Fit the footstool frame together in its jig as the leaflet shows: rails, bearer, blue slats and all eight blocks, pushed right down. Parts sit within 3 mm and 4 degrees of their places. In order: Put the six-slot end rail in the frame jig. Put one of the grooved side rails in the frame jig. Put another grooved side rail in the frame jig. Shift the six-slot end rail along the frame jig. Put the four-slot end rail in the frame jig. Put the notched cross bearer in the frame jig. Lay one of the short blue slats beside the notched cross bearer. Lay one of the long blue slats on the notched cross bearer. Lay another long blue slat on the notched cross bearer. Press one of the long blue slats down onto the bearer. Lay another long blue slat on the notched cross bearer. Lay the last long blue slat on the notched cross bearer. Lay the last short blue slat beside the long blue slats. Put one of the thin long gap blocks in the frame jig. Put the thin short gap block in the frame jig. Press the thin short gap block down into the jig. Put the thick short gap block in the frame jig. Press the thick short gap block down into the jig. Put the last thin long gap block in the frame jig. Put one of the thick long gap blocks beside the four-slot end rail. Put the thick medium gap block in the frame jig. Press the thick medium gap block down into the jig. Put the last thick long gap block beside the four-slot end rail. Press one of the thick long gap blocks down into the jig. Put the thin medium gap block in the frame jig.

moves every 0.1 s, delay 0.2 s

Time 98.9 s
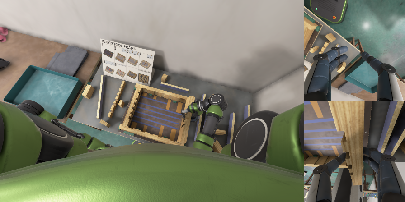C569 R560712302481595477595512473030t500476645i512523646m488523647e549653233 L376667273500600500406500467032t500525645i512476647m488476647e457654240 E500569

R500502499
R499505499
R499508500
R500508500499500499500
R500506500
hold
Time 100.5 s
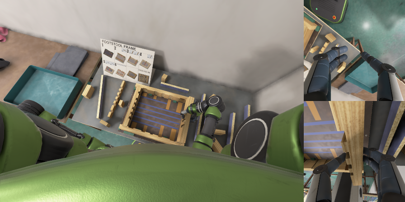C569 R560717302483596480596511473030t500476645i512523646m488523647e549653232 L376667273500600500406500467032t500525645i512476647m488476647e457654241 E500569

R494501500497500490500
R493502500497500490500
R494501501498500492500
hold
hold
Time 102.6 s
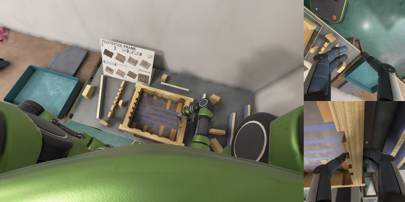C569 R559733302494597476596499473030t500476645i512523646m488523647e552653233 L376667273500600500406500467032t500525645i512476647m488476647e457654240 E500569

Rt500499500i500501500m500501500
Rt500498500i500502500m500502500
Rt500497500i500503500m500503500
Rt500497500i500503500m500503500
hold
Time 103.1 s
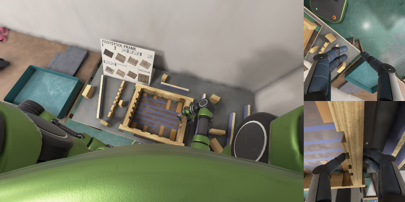C569 R559734302494597476596499473033t500474645i512524647m488524647e552653234 L376668273500600500406500467032t500525645i512476647m488476647e457654241 E500569

R500499499t500499500i500502500m500503500
Ri500502500
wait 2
R500493500t500499500 L504495504500501500500
R500485500 L509492511500503500500
R500469499 L520494526500506500500
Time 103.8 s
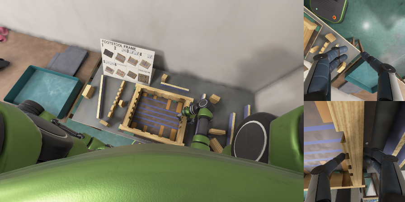C569 R559734302494597476596499473041t500471645i512529647m488529647e552653234 L376667273500600500406500467032t500525645i512476647m488476647e457654241 E500569

R501455499 L530501540500509500500
R503442499500502501500 L539510551500512500500
R506434499500504500500 L543517558501514500500
R511431500501509500500 L546522560501514499500
R517431501502514499500 L547524561501514499500
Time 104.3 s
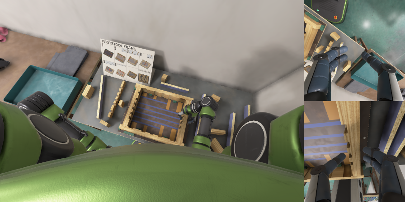C569 R559724302494597476596499473042t500470645i512529647m488529647e551653231 L382666282500600499404499473033t500526645i512476647m488476647e456654238 E500569

R524435502504520499500 L547526561501514499500
R530439502505524498500 L546526561501514499500
R536445501505529498500 L546526562501514499500
R540450500505532497500 L546526561501514499500
R543456499504534496500 L546527561501514499500
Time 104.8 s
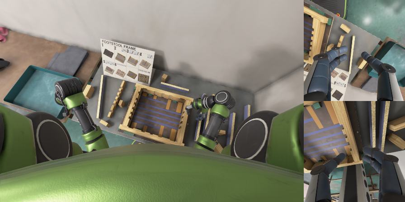C569 R566695303491598482589500454042t500470645i512529647m488529647e547652230 L401676309499600499400499494033t500526645i512476647m488476647e451654237 E500569

R545461498503535495500 L545529560501514499500
R546465498503536495500 L544535558501514499500
R546467498503537494500 L541541555501513499500
R545469499503537493500 L537551549501512499500
R545471500503537493500 L532558542501510499500
